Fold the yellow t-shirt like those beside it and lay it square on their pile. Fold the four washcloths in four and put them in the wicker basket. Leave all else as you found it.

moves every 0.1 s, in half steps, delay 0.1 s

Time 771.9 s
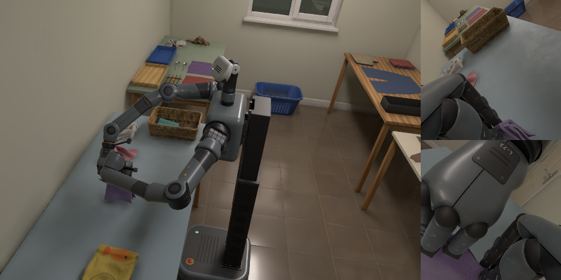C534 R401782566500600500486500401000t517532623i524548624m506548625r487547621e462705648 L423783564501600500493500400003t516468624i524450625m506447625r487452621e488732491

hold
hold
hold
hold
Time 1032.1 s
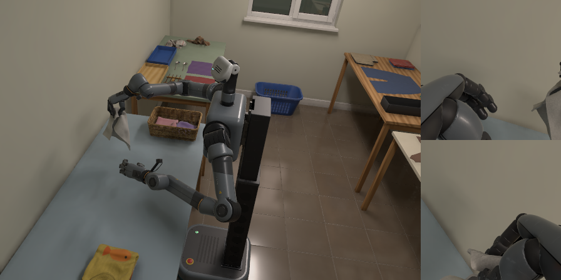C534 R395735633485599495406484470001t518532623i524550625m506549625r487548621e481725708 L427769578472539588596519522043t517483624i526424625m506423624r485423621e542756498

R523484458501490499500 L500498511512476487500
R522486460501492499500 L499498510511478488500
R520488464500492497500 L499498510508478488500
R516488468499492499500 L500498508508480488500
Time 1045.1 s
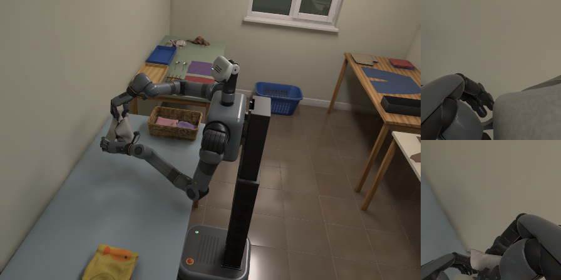C534 R403730618487599494409485460001t518532623i524550625m506549625r487548621e476723703 L389768625451517586587500549051t517487624i527420625m506419624r484419621e508781553

hold
L500500500
hold
hold
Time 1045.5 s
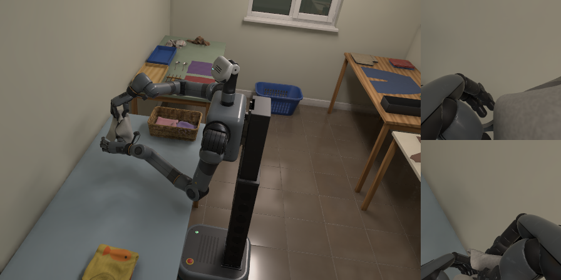C534 R403730618487599494409485460001t518532623i524550625m506549625r487548621e476723703 L389768625451517586587500549051t517487624i527420625m506419624r484419621e508781553

hold
hold
hold
hold
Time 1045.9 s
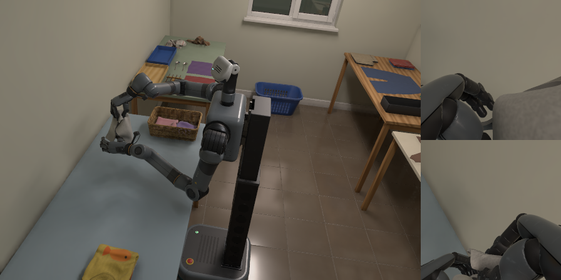C534 R403730618487599494409485460001t518532623i524550625m506549625r487548621e476723703 L389768625451517586587500549051t517487624i527420625m506419624r484419621e508781553

hold
hold
hold
hold
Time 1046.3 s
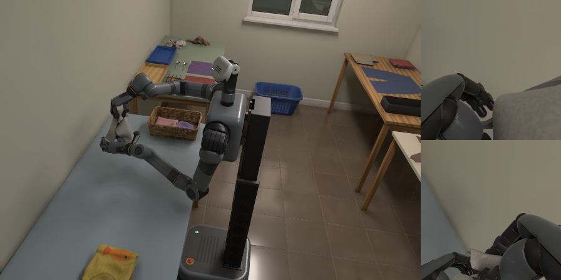C534 R403730618487599494409485460001t518532623i524550625m506549625r487548621e476723703 L389768625451517586587500549051t517487624i527420625m506419624r484419621e508781553

hold
hold
hold
hold
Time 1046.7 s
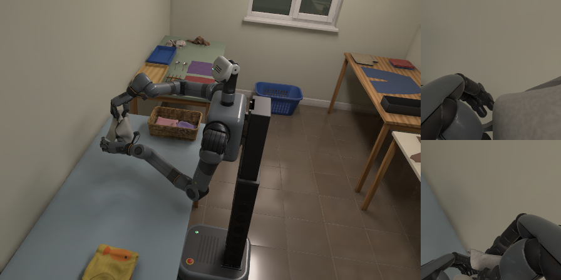C534 R403730618487599494409485460001t518532623i524550625m506549625r487548621e476723703 L389768625451517586587500549051t517487624i527420625m506419624r484419621e508781553

hold
hold
L499498501t500495500i500504500m500504500r500504500
L496498502i500505500m500505500r500505500e488498492
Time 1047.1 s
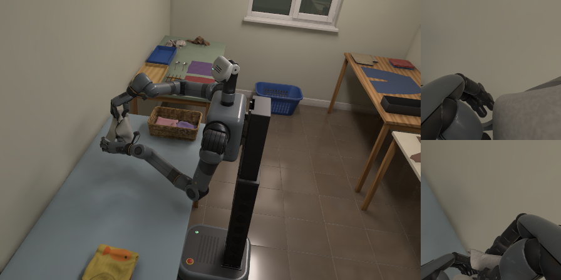C534 R403730618487599494409485460001t518532623i524550625m506549625r487548621e476723703 L389768625451517586587500549050t517486624i527420625m506420624r484420621e508781553

L494498503t500495500i500505500m500505500r500505500e485496486
Lt500496500i500505500m500505500r500505500e487496488
L497498503t500496500i500505500m500505500r500505500e487498490
L496498504t500496500i500505500m500505500r500505500e487498490
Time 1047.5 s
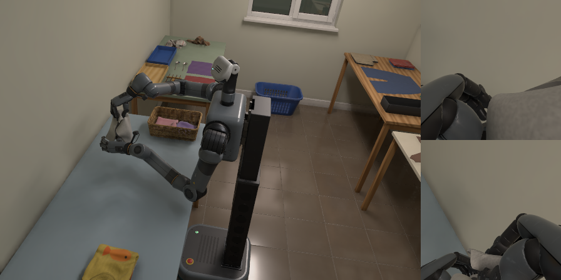C534 R403730618487599494409485460000t518532623i524550625m506549625r487548621e476723703 L388767625451517586587500549037t517481624i526427625m506427624r485427621e505781550

Lt500496500i500505500m500505500r500505500e491498495
Lt500496500i500505500m500505500r500505500
Lt500496500i500505500m500505500r500505500
Lt500495500i500505500m500505500r500505500
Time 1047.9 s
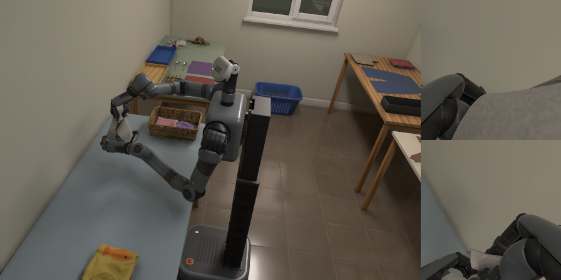C534 R403730618487599494409485460000t518532623i524550625m506549625r487548621e476723703 L387767626451517586587500549026t517476624i525433625m506433624r486433621e504780550

Lt500495500i500505500m500505500r500505500
Lt500495500i500505500m500505500r500505500
Lt500495500i500505500m500505500r500505500
Lt500495500i499505500m500505500r500505500
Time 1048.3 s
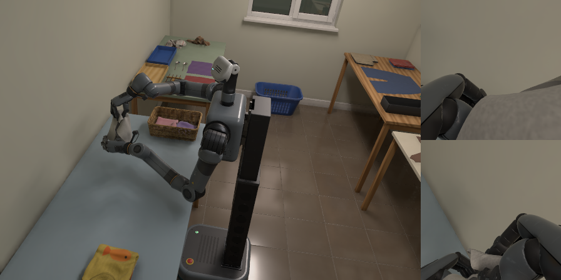C534 R403730618487599494409485460000t518532623i524550625m506549625r487548621e476723703 L387767626451517586587500549014t517470624i525440625m506439625r486439621e504780550

Lt500495500i499506500m500505500r500505500
Lt500495500i499506500m500505500r500505500
Lt500495500i499506500m500505500r500505500
Lt500495500i499506499m500505500r500505500
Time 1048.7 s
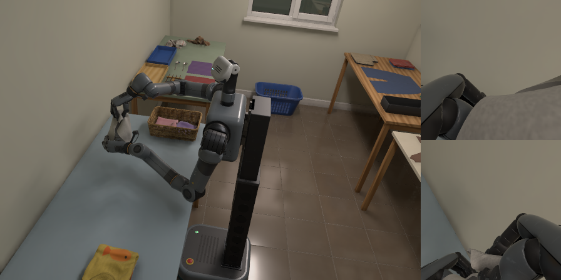C534 R403730618487599494409485460000t518532623i524550625m506549625r487548621e476723703 L387767626451517586587500549003t517465624i524446625m506445625r487445621e504780550

Lt500494500i499507499m500505500r500505500
Lt500492499m500506499r500505500
Lt501490497i499507498m500503499
Lt502477492i499513495m500507497
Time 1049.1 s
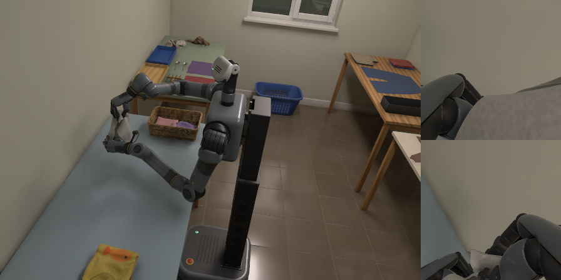C534 R403730618487599494409485460000t518532623i524550625m506549625r487548621e476723703 L387767626451517586587500549000t516465625i524448625m506449626r487451621e504780550

Lt504466486i498519492m500510495r500501500
Lt505464484i498520491
Lm500510495
Lt506465484i498520491
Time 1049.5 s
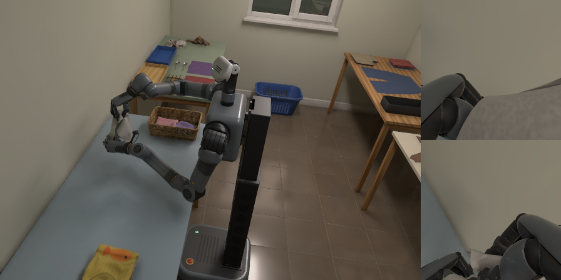C534 R403730618487599494409485460000t518532623i524550625m506549625r487548621e476723703 L387767626451517586587500549000t515464625i524450625m506450625r487452621e504780550

hold
hold
hold
hold
R503504506 L501492493494500497500e487496476
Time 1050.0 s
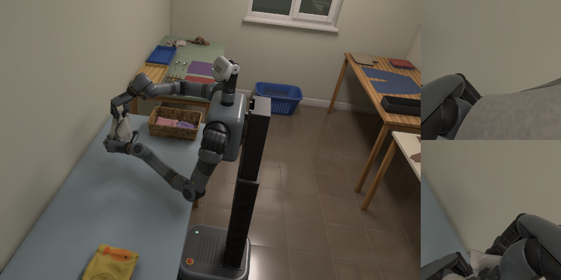C534 R403730618487599494409485460000t518532623i524550625m506549625r487548621e476723703 L387767626451517586587500549000t515464625i524450625m506450625r487452621e504780550

R506508511 L504486487490500496500e472490454
R510512515 L507480481487500493500e467484444
R512516519501502499500 L506476476484498491500
R513520524 L506472473481498488500
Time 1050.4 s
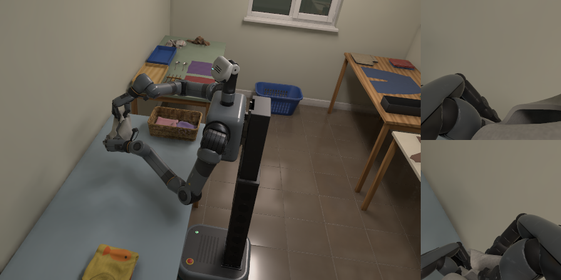C534 R405733622487599495409486461000t518532623i524550625m506549625r487548621e479724705 L388764621452527583586500550000t515464625i524450625m506450625r487452621e498778539

R515520525 L508472471478500488500
R513522527 L506470470477500486500
R513524527499502499500 L506468467477500486500
R515524528 L506466467477500486500
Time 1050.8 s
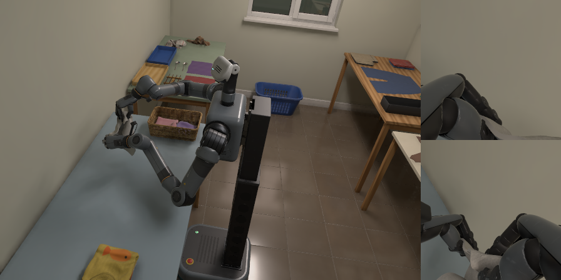C534 R408737627487599495409486461000t518532623i524550625m506549625r487548621e484727710 L389758614454544577586500551000t515464625i524450625m506450625r487452621e491773531

R516524526 L508468469477498486500
R516522526501502499500 L508468469477498486500e463470478
R515520525 L506470470478500488500e464470480
R512518522 L506472473480500489500e467474485
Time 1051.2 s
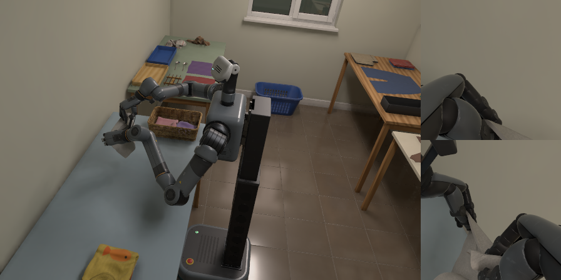C534 R411742633488599495408486462000t518532623i524550625m506549625r487549621e489729715 L391752607458560568585500552000t515464625i524450625m506450625r487452621e484767526

R510520521 L505476474483500489500
R510516521500502500500r500495497 L502480477486498492500
R508512518 L499484480487498493500
R503506514 L500490486
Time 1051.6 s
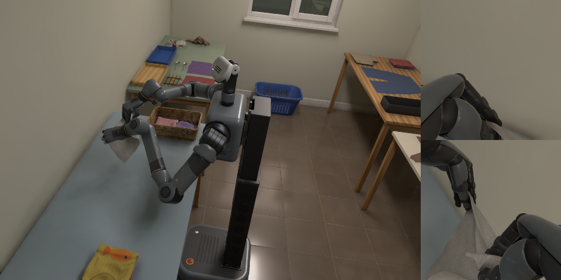C534 R413746636487599494408486462000t518533623i524550625m506549625r487552622e494731718 L392748603462570560585501552000t515464625i524451624m506450625r487452621e478763525

R502502510
Rr501493497
hold
hold
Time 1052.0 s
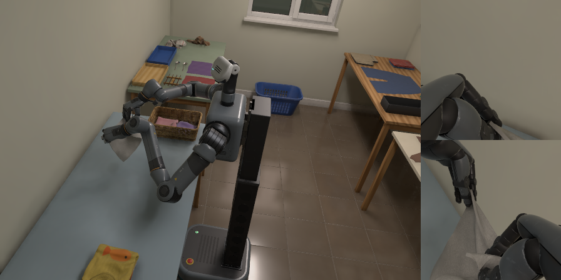C534 R413746636487599494409486462000t518533623i524550625m506549625r487553622e494731718 L393748603463571560585501552000t515464625i524451624m506450625r487452621e478762525

hold
hold
hold
hold
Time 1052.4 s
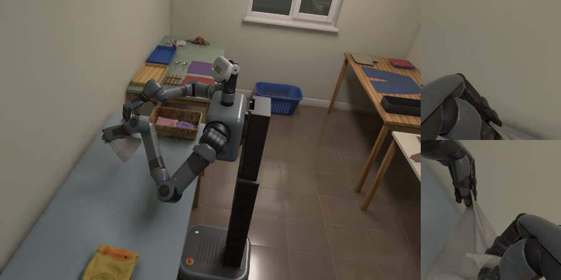C534 R413746636487599494409486462000t518533623i524550625m506549625r487553622e494731718 L393748603463571560585501552000t515464625i524451624m506450625r487452621e478762525

hold
hold
hold
hold
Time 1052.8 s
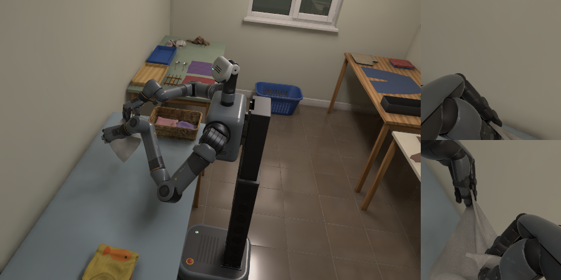C534 R413746636487599494409486462000t518533623i524550625m506549625r487553622e494731718 L393748603463571560585501552000t515464625i524451624m506450625r487452621e478762525

hold
hold
hold
hold
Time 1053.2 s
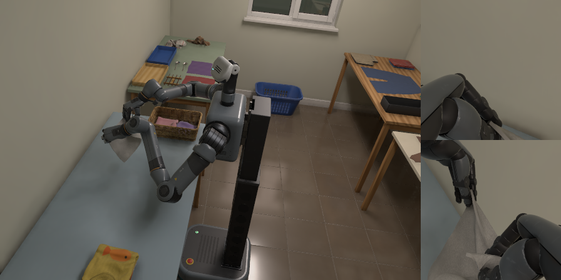C534 R413746636487599494409486462000t518533623i524550625m506549625r487553622e494731718 L393748603463571560585501552000t515464625i524451624m506450625r487452621e478762525

hold
hold
hold
hold
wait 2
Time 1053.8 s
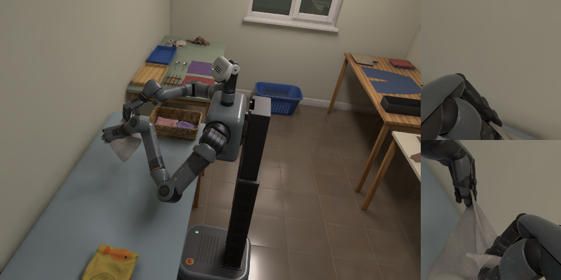C534 R413746636487599494409486462000t518533623i524550625m506549625r487553622e494731718 L393748603463571560585501552000t515464625i524451624m506450625r487452621e478762525

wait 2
R497500506t502527489i499484492m500492495r500495497
R496498502t500512496i500499499m500505499r499506499
R494496500t499492500i502517501m500519500r498517499
R496494499t499483501i502525501m500528501r498520499 L497500492
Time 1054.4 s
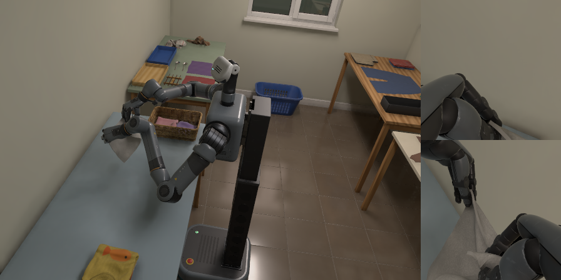C534 R413745636488599494408486462006t518534622i524555625m506557625r486562622e493731717 L392747603463571559585501552000t515463625i524451624m506450625r487452621e478762525

Rt499480501i502524499m500522499r499515498
Rt500488501i501513499m500511499r499510499
Rt500496500m500502499r500503500
hold
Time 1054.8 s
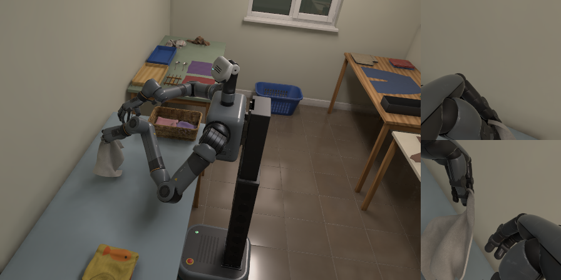C534 R412745636488599495408487463046t517516624i526577625m506577625r485578621e493731717 L392747602462571560585501553000t515463625i524451624m506450625r487452621e478762525

Rt500501500i500499500
hold
hold
hold
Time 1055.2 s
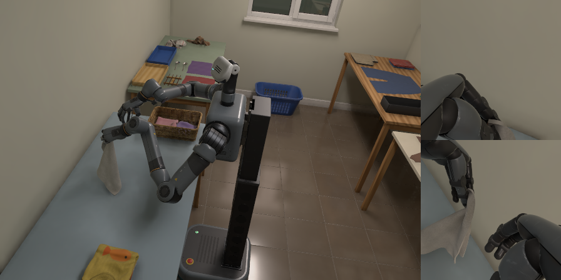C534 R412745636488599495408487463044t517516624i526577625m506577625r485577621e493731717 L392748602462571560585501553000t515463625i524451624m506450625r487452621e478762525

hold
hold
hold
hold
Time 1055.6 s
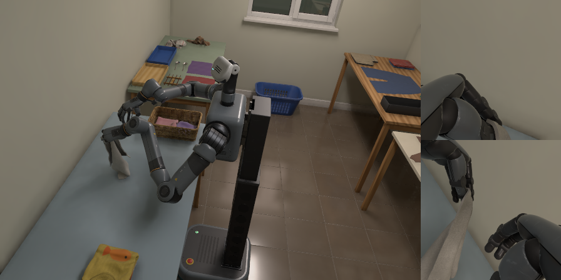C534 R412745636488599495408487463044t517516624i526577625m506577625r485577621e493731717 L392748602462571560585501553000t515463625i524451624m506450625r487452621e478762525

hold
hold
hold
hold
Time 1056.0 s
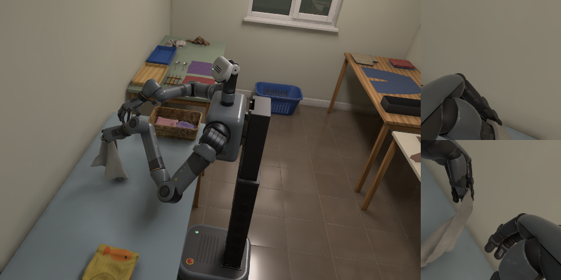C534 R412745636488599495408487463044t517516624i526577625m506577625r485577621e493731717 L392748602462571560585501553000t515463625i524451624m506450625r487452621e478762525

hold
hold
hold
hold
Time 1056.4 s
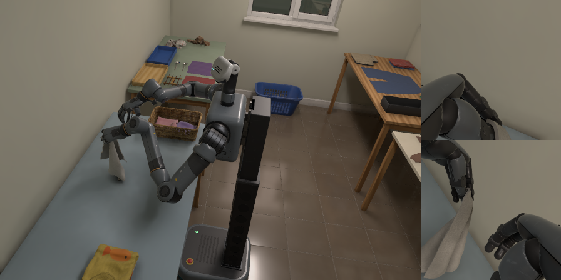C534 R412745636488599495408487463044t517516624i526577625m506577625r485577621e493731717 L392748602462571560585501553000t515463625i524451624m506450625r487452621e478762525

hold
hold
hold
hold
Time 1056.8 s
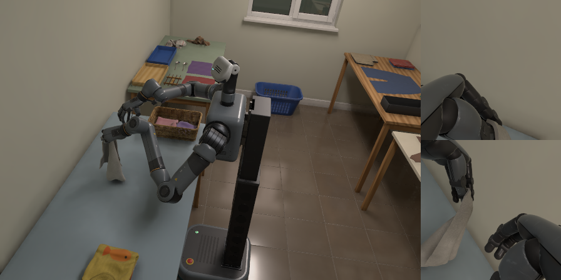C534 R412745636488599495408487463044t517516624i526577625m506577625r485577621e493731717 L392748602462571560585501553000t515463625i524451624m506450625r487452621e478762525

hold
hold
hold
hold
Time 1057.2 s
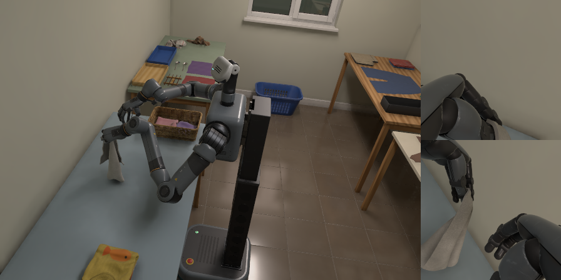C534 R412745636488599495408487463044t517516624i526577625m506577625r485577621e493731717 L392748602462571560585501553000t515463625i524451624m506450625r487452621e478762525

hold
hold
hold
hold
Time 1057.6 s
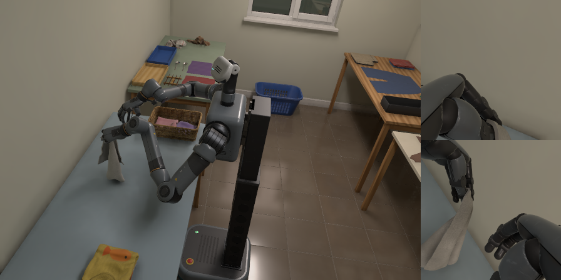C534 R412745636488599495408487463044t517516624i526577625m506577625r485577621e493731717 L392748602462571560585501553000t515463625i524451624m506450625r487452621e478762525

hold
hold
hold
hold
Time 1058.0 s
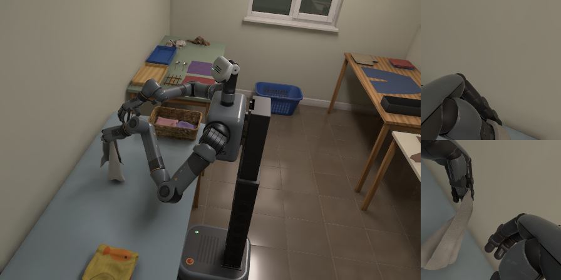C534 R412745636488599495408487463044t517516624i526577625m506577625r485577621e493731717 L392748602462571560585501553000t515463625i524451624m506450625r487452621e478762525

hold
hold
hold
hold
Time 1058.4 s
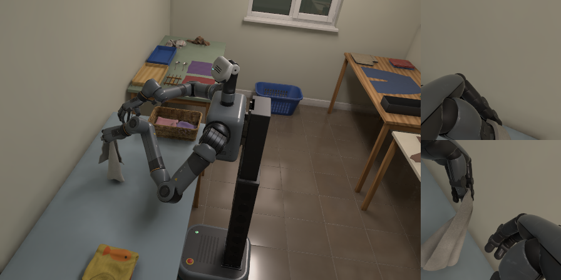C534 R412745636488599495408487463044t517516624i526577625m506577625r485577621e493731717 L392748602462571560585501553000t515463625i524451624m506450625r487452621e478762525

hold
R503502503497504500500 L501496501497500497500
R506506505493506502500 L503492503493500496500
R507508507490508502500 L504490504491498495500
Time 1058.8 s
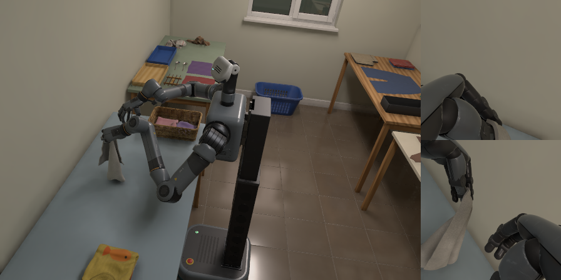C534 R413746636487599493407485466044t517516624i526577625m506577625r485577621e494732717 L392747602463573558585501553000t515463625i524451624m506450625r487452621e477761526

R509508505487508502500 L504490504491498495500
R510510507486508500500 L504490504489500495500
R510512507484510502500 L506488505487500493500
R512512508484512502500 L506488505486498492500
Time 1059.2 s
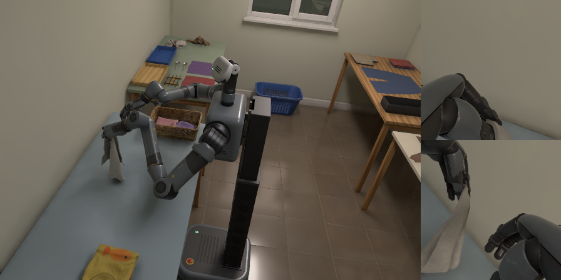C534 R415748637485597483405481474044t517516624i526577625m506577625r485577621e499735719 L393745603466579552584501554000t515463625i524451624m506450625r487452621e472759528

R513512510482514502500 L504486507486498492500
R513514510482514502500 L506484508484498491500
R513516510482514502500 L507484507483498492500
R513516510479514502500 L507484507483498492500
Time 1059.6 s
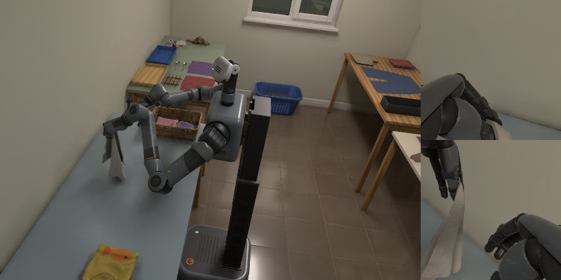C534 R417750639482594472404477486044t517516624i526577625m506577625r485577621e507741721 L395742604470586541583502555000t515463625i524451624m506450625r487452621e466754533

R516516509479514502500 L507482507481498491500
R517518511479516502500 L507482507481498491500
R516518509477516503500 L506482508481498491500
R516518509476516502500 L507482513480498489500e467454518
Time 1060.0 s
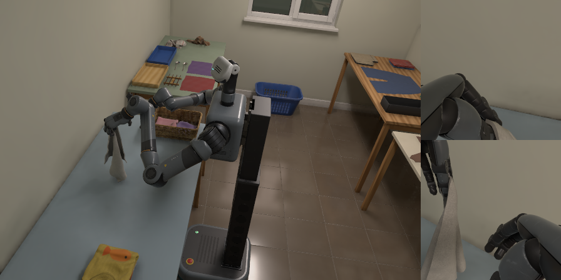C534 R420754641476588459403475502044t517516624i526577625m506577625r485577621e517747721 L396739605476593529583504556000t515463625i524451624m506450625r487452621e460749538

R516518509476516502500 L507480513480498489500e451402479
R519520509476516502500 L509482508480498489500e451374459
R519520509476518502500 L509482503481498488500e461372471
R517518508476518502500 L509482505481498488500e473386488
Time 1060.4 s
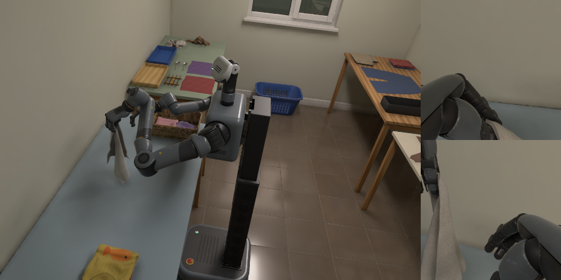C534 R424757643469579447405475518044t517516624i526577625m506577625r485577621e530755718 L398735607483598514582506557000t515463625i524451624m506450625r487452621e450726534

R517518511476516502500 L507482507480498489500e480392501
R517520511476516502500 L506482508480498489500e485400513
R517520511476518502500 L506482508481498488500e492410523
R516520509477518503500 L507482510481498488500e495422528
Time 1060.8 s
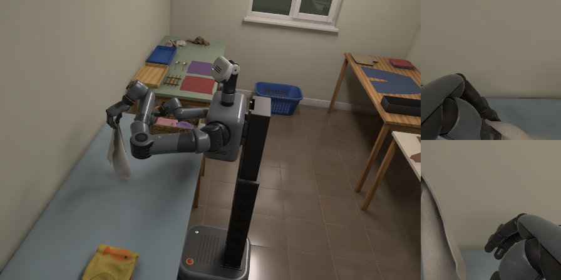C534 R427761645461568438409479534044t517516624i526577625m506577625r485577621e542763712 L400732608491600499581508557000t515463625i524451624m506450625r487452621e447704536

R516518507479516502500 L507482507481498491500e499428527
R517520505477514501500 L507484507481498491500e502434530
R517518508479514502500 L506484508481498491500e504440537
R514518508479516502500 L506486508484498491500e507446534
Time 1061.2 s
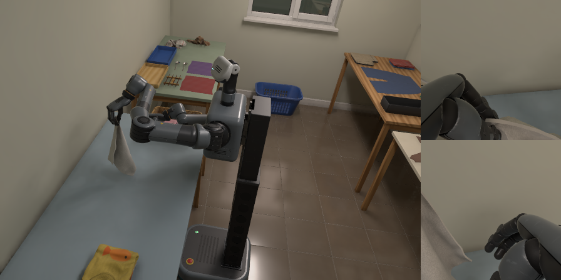C534 R430764647453557433413484547044t517516624i526577625m506577625r485577621e553769702 L401728609498599485581510558000t515463625i524451624m506450625r487452621e447690543

R514516508479516502500 L506486508484498491500e508450535
R514516505482514502500 L506486505484498491500e509454537
R511516505482512502500 L506486505484498493500e511458535
R511514505482512502500 L506488505487498493500e511464532
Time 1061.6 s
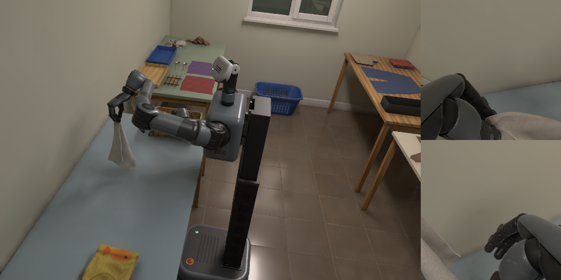C534 R433767648445546430419491558044t517516624i526577625m506577625r485577621e563772691 L403725610505596474581512558000t515463625i524451624m506450625r487452621e449680550

R511512505484510502500 L504490507487498493500e511470529
R511512505487510502500 L503492506489500495500e511474529
R510510504487510502500 L504492504489500495500e511476527
R509508503489508500500 L503492503491498495500e509482522
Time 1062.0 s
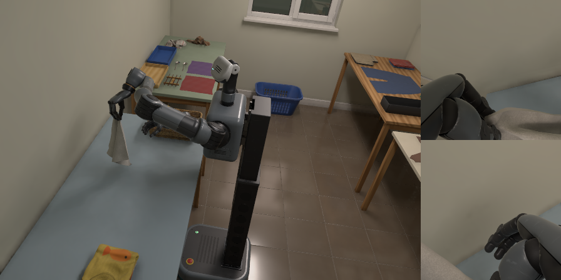C534 R435769650439537430424497565044t517516624i526577625m506577625r485577621e569773682 L404723611510593465581513558000t515463625i524451624m506450625r487452621e452674557

R507508501492506500500 L503492503493498496500e509484520
R504506501494504500500 L501496501
hold
hold
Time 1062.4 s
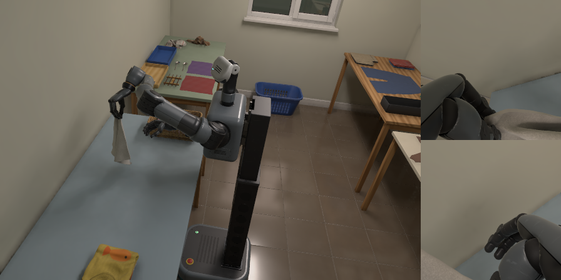C534 R436770650436534431426500568044t517516624i526577625m506577625r485577621e571773678 L404722611512592462580514558000t515463625i524451624m506450625r487452621e453672559

hold
hold
hold
hold
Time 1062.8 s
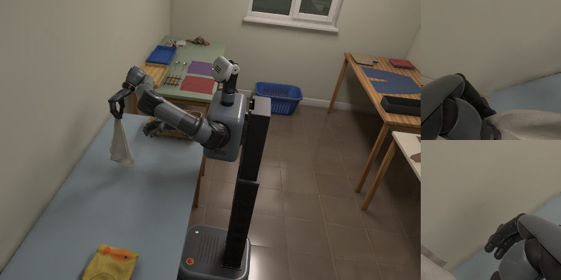C534 R436770650436534431426500568044t517516624i526577625m506577625r485577621e571773678 L404722611512592462580514558000t515463625i524451624m506450625r487452621e453672559

hold
hold
hold
hold
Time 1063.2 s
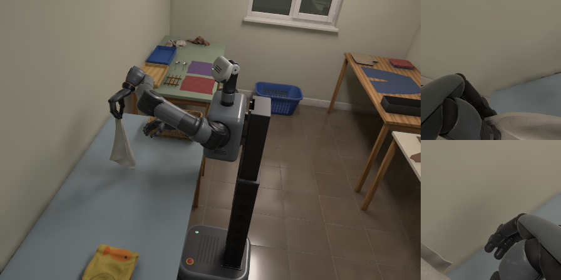C534 R436770650436534431426500568044t517516624i526577625m506577625r485577621e571773678 L404722611512592462580513558000t515463625i524451624m506450625r487452621e453672559

hold
hold
hold
hold
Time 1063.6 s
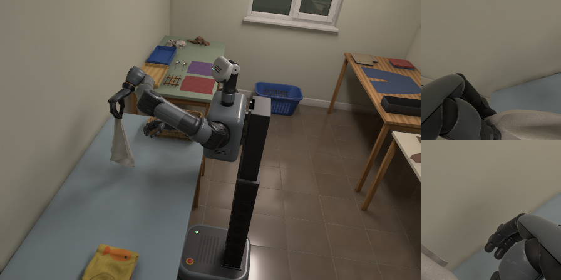C534 R436770650436534431426500568044t517516624i526577625m506577625r485577621e571773678 L404722611512592462580514558000t515463625i524451624m506450625r487452621e453672559

hold
hold
hold
hold
